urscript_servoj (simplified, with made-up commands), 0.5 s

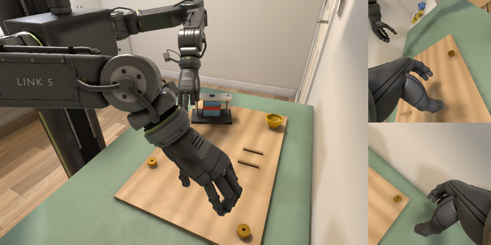R joints 111 48 -113 78 86 -54 34, 656 -299 971, -1 1 -100, 100 0 -1, 58, tips 13 4 104, 18 74 105, 4 74 105, -10 75 102, -23 75 92. L joints 98 37 -100 111 92 -46 3, 466 11 911, 0 1 -100, -32 95 1, 53, tips 13 -6 105, 20 -72 105, 5 -72 105, -8 -33 55, -18 -33 49. Torso joints 631. Base. Camera 736 -518 1261, -38 73 -57, 90 44 -4
right: servoj([1.9406, 0.8373, -1.9732, 1.3701, 1.4973, -0.9400, 0.5978])
right: rq_move(72)
right: set_thumb([0.013, 0.004, 0.104])
right: set_index([0.018, 0.074, 0.105])
right: set_middle([0.004, 0.074, 0.105])
right: set_ring([-0.010, 0.075, 0.102])
right: set_little([-0.023, 0.075, 0.092])
left: servoj([1.7114, 0.6509, -1.7435, 1.9371, 1.6076, -0.8109, 0.0450])
left: rq_move(87)
left: set_thumb([0.013, -0.006, 0.105])
left: set_index([0.020, -0.072, 0.105])
left: set_middle([0.005, -0.072, 0.105])
left: set_ring([-0.008, -0.033, 0.055])
left: set_little([-0.018, -0.033, 0.049])
set_torso([0.631])
set_base([0.000, 0.000, 0.0000])

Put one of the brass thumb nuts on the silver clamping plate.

right: set_middle([0.004, 0.075, 0.105])
right: set_little([-0.023, 0.077, 0.092])
left: servoj([1.5966, 0.2371, -1.8154, 1.7691, 1.3096, -0.7177, 0.3800])
left: set_ring([-0.008, -0.034, 0.056])
left: set_little([-0.017, -0.033, 0.050])
